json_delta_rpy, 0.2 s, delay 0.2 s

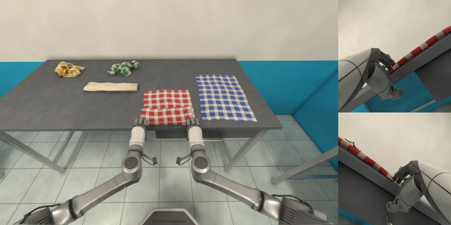R 554 -108 784, 74 0 -67, 67 0 74, 63, tips 12 13 134, 25 90 135, 7 92 135, -12 90 131. L 553 131 785, 74 0 -67, -67 0 -74, 60, tips 13 -14 134, 25 -90 135, 7 -91 135, -11 -89 131. Base. Head 0 48. Camera 132 0 1387, 67 0 -74, 0 -100 0

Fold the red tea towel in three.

{"right": {"position": {"x": -2.6, "y": 0.3, "z": 0.9}, "rotation": {"roll": 0.0, "pitch": -1.8, "yaw": 0.0}, "grip": 0.48, "thumb": {"thumb_x": 0.4, "thumb_y": 1.6, "thumb_z": 0.0}, "index": {"index_x": 0.1, "index_y": -2.5, "index_z": 0.0}, "middle": {"middle_x": 0.0, "middle_y": -2.6, "middle_z": 0.1}, "ring": {"ring_x": 0.0, "ring_y": -2.5, "ring_z": 0.0}}, "left": {"position": {"x": -1.9, "y": -0.1, "z": 1.1}, "rotation": {"roll": 0.0, "pitch": -1.8, "yaw": 0.1}, "grip": 0.47, "thumb": {"thumb_x": 0.3, "thumb_y": -2.0, "thumb_z": 0.0}, "index": {"index_x": 0.1, "index_y": 2.9, "index_z": 0.1}, "middle": {"middle_x": 0.0, "middle_y": 2.4, "middle_z": 0.1}, "ring": {"ring_x": 0.0, "ring_y": 1.4, "ring_z": 0.0}}}
